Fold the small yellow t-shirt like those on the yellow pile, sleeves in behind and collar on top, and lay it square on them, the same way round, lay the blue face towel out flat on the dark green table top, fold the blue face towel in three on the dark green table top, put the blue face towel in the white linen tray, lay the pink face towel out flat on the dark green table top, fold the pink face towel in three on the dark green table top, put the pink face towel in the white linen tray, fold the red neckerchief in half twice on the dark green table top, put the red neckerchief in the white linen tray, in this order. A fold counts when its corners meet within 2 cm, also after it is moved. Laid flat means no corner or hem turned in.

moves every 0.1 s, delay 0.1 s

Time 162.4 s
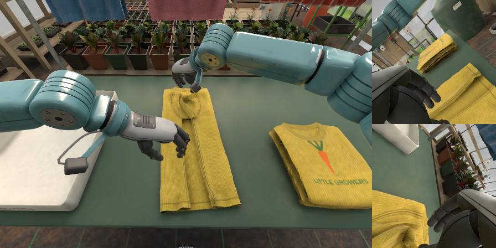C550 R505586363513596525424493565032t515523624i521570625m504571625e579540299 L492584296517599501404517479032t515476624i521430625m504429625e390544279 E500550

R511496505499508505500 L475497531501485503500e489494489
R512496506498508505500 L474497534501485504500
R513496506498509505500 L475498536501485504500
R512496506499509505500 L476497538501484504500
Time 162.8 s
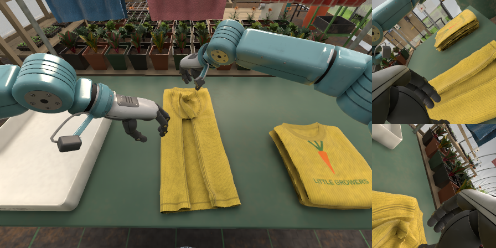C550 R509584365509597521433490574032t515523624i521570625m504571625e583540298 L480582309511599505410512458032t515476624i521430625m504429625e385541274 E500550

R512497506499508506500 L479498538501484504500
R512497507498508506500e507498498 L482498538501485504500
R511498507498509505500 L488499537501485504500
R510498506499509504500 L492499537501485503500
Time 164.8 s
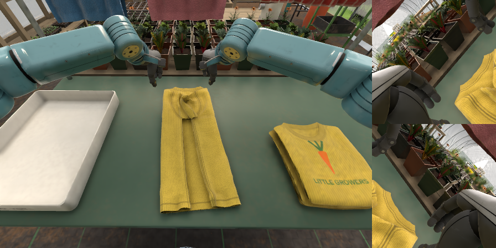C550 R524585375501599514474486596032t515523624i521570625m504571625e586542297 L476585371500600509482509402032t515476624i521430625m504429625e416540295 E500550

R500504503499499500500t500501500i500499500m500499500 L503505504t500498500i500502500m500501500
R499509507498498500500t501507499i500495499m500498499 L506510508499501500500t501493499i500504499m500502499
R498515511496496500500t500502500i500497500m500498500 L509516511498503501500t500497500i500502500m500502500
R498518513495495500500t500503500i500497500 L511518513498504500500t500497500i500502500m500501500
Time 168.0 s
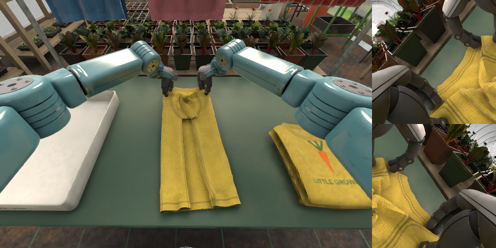C550 R522605383500600500463500593023t515528624i521566625m504566626e570551300 L485605380500600500475500403023t514472624i521434626m504433625e434550299 E500550

R502504498t500504500i500495500m500494500 L499504498i500506500m500505500
R502505498t501505500i500494500m500494500 L499504498t501496500i500506500m500506500
Ri500494500m500494500 L499504498t501496500i500506500m500506500
R501505498t500505500i500494500m500494499 L499504498t501496500i500507499m500506499
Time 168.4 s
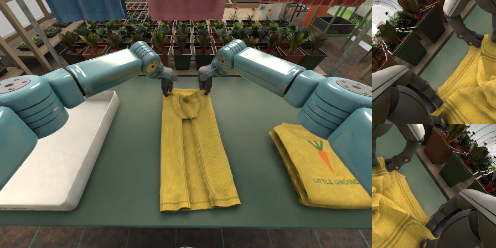C550 R523605382500600500463500593012t515532624i521560626m504559626e571551299 L484605380500600500475500403012t514468624i521441626m504440626e433550299 E500550

R502505498t500505500i500494500m500493499 L499504498t501495500i500507499m500506499
R502505498t500506500i500494500m500493499 L499505498t501495500i500506500m500506500
Rt500506500i500493499m500493499 L499505498t501495500i500505500m500506500
R501505499t500501499i500493498m500497498 L499504499t501494500i500506499m500506500
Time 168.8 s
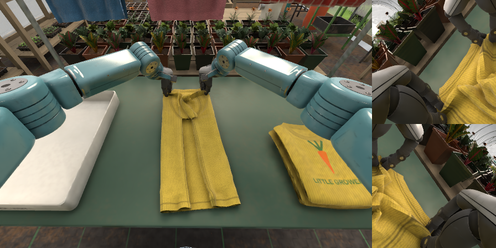C550 R523605381499600500463500593004t515535625i521553626m504555627e573552299 L484605379500600500475500403003t515465625i521448626m504445626e432550299 E500550

Rt501514495i499489496m501492496 Lt500493500m500508499
Rt503527489i498482492m501488494 Lt501492498i499506498m500505498
R501504500t504536484i498477489m501485493 Lt502478492i498515494m501510495
Lt504467484i497522489m502513492
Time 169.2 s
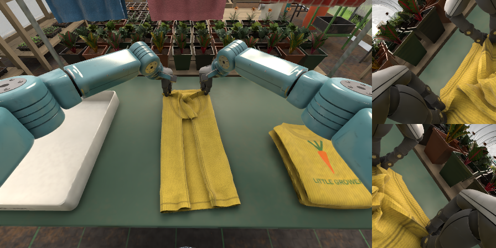C550 R523605381500600500463500593000t516536625i522550626m503552626e573552299 L484605378500600500475500403000t515463626i522450626m503449627e431550299 E500550

Lt505464482i496524487m502514492
hold
Rt504536483i498477488
Lm503511494
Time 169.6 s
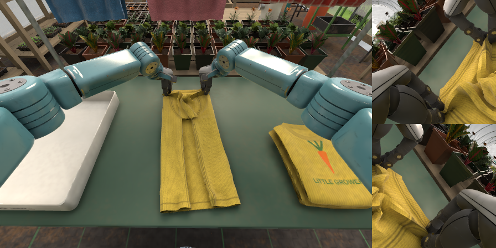C550 R523605381499600500463500593000t515536625i521550626m501551626e573552299 L484605378500600500475500403000t513461624i522450625m502452625e431550299 E500550

Rm504487493
Rt504535483
hold
hold
R501499500 L500498500500500500500
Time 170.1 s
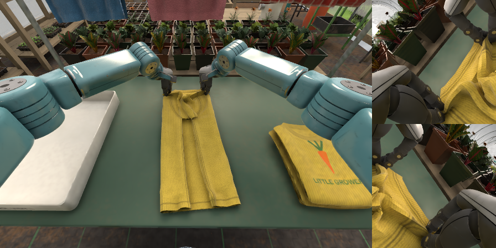C550 R523605381499600500463500593000t515537625i521551626m501551626e573552299 L484605378500600500475500403000t513460624i522450625m505451625e431550299 E500550

R501492499502500499500 L500491499501500500500
R501481497503501499500 L500480497503500500500
R501472493503501500500 L500471493503500500500
R500468491504500500500 L500468490503500500500
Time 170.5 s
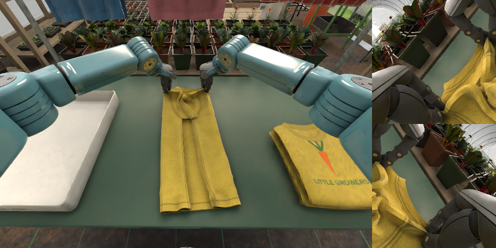C550 R523599380500600503463498593000t515537625i521551626m501551626e576550299 L484599377500600503475503403000t513460624i522450625m505451626e429549299 E500550

R501469489504500500500 L500469489504500501500
R501470487504500500500 L501470486504500500500e485484497
R501471484504500500500 L502471484504500500500
R501472481503500500500e518485495 L502473481503500500500
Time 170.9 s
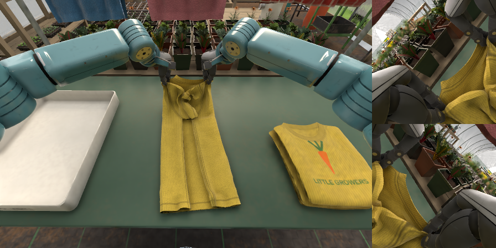C550 R524586375500600509463492593000t515537625i521551626m501551626e584545298 L484586372500600509475509403000t513460624i522450625m505451626e423543298 E500550

R502474479503500500500 L502475480503500500500
R502475478503500500500 L502475478503500500500
R501477477503500500500 L502477476503500500500
R501478475503500500500 L502478475503500500500
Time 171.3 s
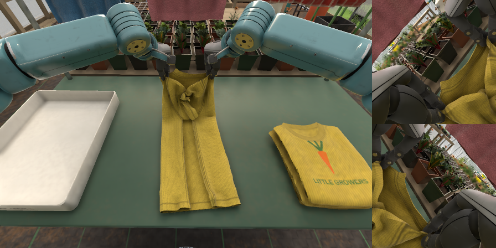C550 R524575366500599515464487592000t515537625i521551626m501551626e592539295 L485575363500599514475514404000t513460624i522450625m505451625e417538296 E500550

R502480474503500500500 L502480474503500500500
R502483474503500500500 L502482474502500500500e492488496
R502486475502500500500 L502485474502500500500
R501489479501500500500e510491494 L502490479502500500500
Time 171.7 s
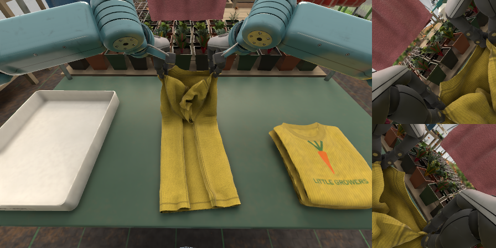C550 R525567355500598520464482591000t515537625i521551626m501551626e599536292 L486566352500598519475518405000t513460624i522451625m505451625e412533294 E500550

R501492485501500500500 L502493485
R500496491 L501496491
hold
hold
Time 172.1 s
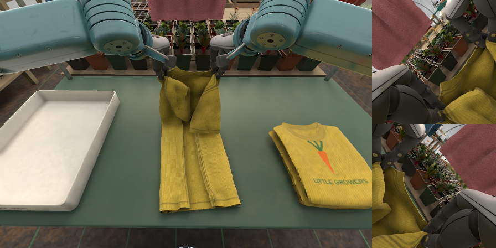C550 R525564349500598521464481591000t515537625i521551626m501551626e602534290 L487564346500598521475520405000t513460624i522451625m505451625e410531293 E500550

R500500500 L500500500
hold
hold
hold
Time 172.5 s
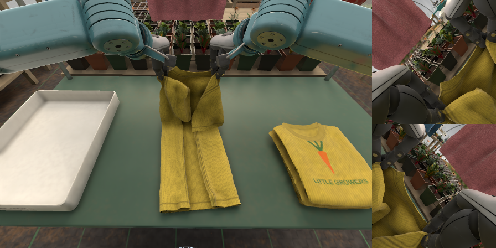C550 R525564349500598521464481591000t515537625i521551626m501551626e602534290 L487564346500598520475520405000t513460624i522451625m505451625e410531293 E500550

hold
hold
hold
hold
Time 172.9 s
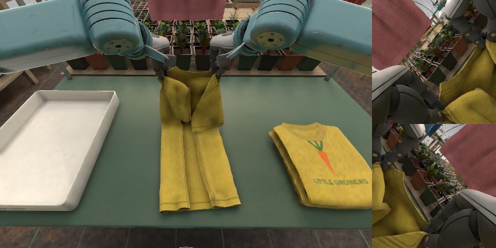C550 R525564349500598521464481591000t515537625i521551626m501551626e602534290 L487564346500598520475520405000t513460624i522451625m505451625e410531293 E500550

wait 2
B495499500
B482498500
B467497500
B455497500
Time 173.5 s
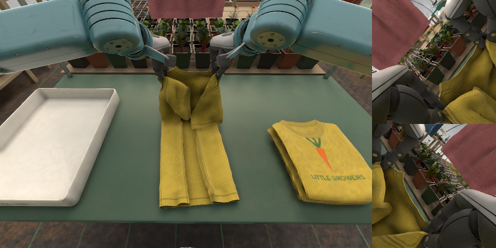C550 R525564349500598520463481591000t515537625i521551626m501551626e601533291 L487564346500598520475519405000t513460624i522450625m505451625e410531294 E500550

L500498498501500500500 B447496500
B444496500
B447496500
B454497500
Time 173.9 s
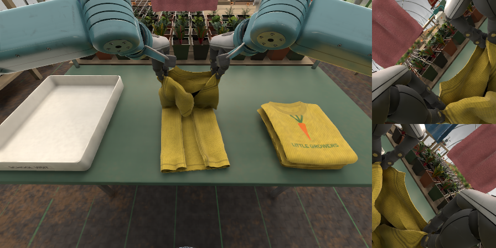C550 R525564349500598521463481591000t515537625i521551626m501551626e601534293 L487563346500598521475520405000t513460624i522451625m505451625e410531296 E500550

B466497500
B480498500
hold
hold
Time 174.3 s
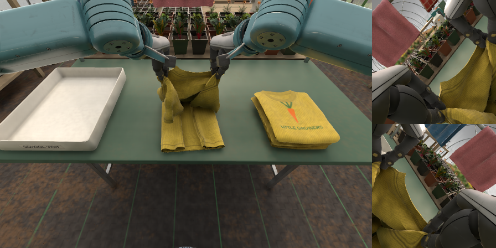C550 R525564349500598521464481591000t515537625i521551626m501551626e602534291 L487563347500598521475520405000t513460624i522451625m505451625e410531294 E500550

hold
hold
hold
hold
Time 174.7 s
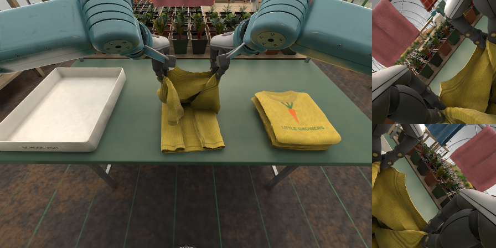C550 R525564349500598521464481591000t515537625i521551626m501551626e602534290 L487564346500598521475520405000t513460624i522451625m505451625e410531293 E500550

hold
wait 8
R500503494501500500500 L500504494501500500500
R501508487502500500500 L501508486502500500500
R501513480504500500500 L501513479504500500500
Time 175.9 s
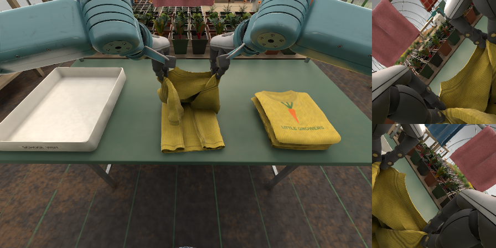C550 R525564348500598521463480591000t515537625i521551626m501551626e602534290 L487564346500598521475521405000t513460624i522451625m505451625e410532293 E500550

R501517475505500500500 L501517475505500500500
R501520474505499500500 L502520474505500500500
R502521475504499500500 L502521475505499500500
R502522477505500500500 L502523476505499500500
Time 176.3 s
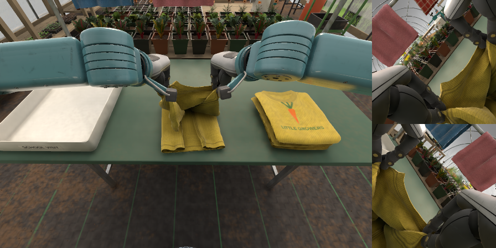C550 R526571339500596528463474589000t515537625i521551626m501551626e607539287 L487571336500596528475527407000t513460624i522451625m505451625e408536292 E500550

R501524478505500500500 L501525477505500500500e501513500
R501525479505500500500 L502525479505500500500
R502526480505500500500e503517495 L502526481505500500500
R502528482505500499500e502518496 L502528482505500500500
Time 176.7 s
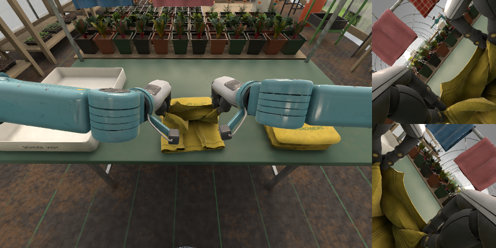C550 R526581330500594535463467587000t515537625i521551626m501551626e609546285 L488581326500593536476535409000t513460624i522450625m505451625e408542292 E500550

R501529485505500499500e501521496 L501529485505500500500
R501529488505500500500e500523494 L501528488505500501500
R501527491505500500500e500520494 L501526490505500501500
R501521494504500500500e500515495 L501521494504500500500
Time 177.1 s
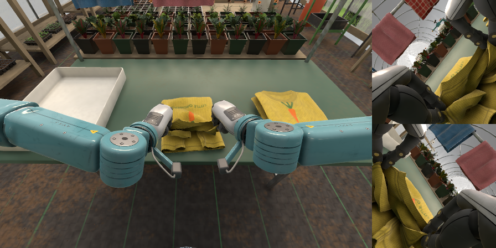C550 R527593323500591542463461584000t515537625i521551626m501551626e610555282 L489593320500590543476541412000t513460624i522450625m505451625e411551292 E500550

R500515497503500500500e499511497 L500515497503500500500
R500508499 L500508499
hold
L500501500
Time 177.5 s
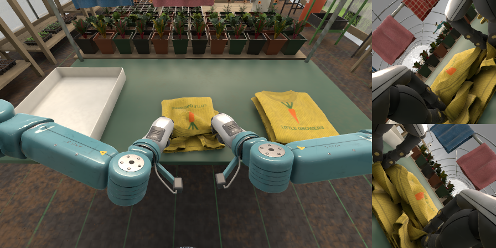C550 R527599322500589547463457582000t515537625i521551626m501551626e610559281 L489599318500588547476545414000t513460624i522450625m505451625e412556292 E500550

hold
hold
hold
R500500501
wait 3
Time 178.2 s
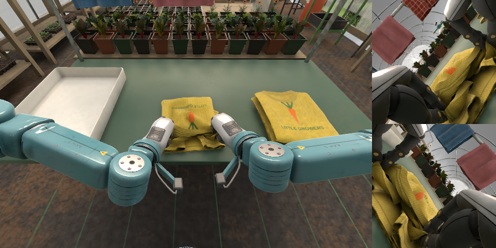C550 R527599322500589546463457582000t515537625i521551626m501551626e610559281 L489600318500588547476545414000t513460624i522450625m505451625e412556292 E500550

R500501499501500500500 L500500499
R501502498 L500501497
R501502497 L500502497
R501502497 L500502497
R500502496 L500502497501500500500
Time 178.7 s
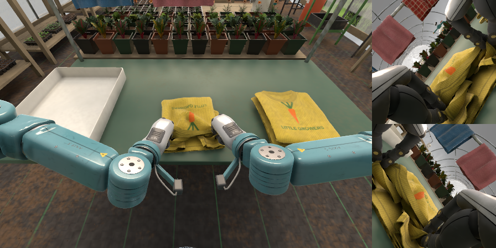C550 R527600321500588547463456582000t515537625i521551626m501551626e610560281 L489600318500588547476545414000t513460624i522450625m505451625e412557292 E500550

R500502497 L500501497
R500501498
hold
hold
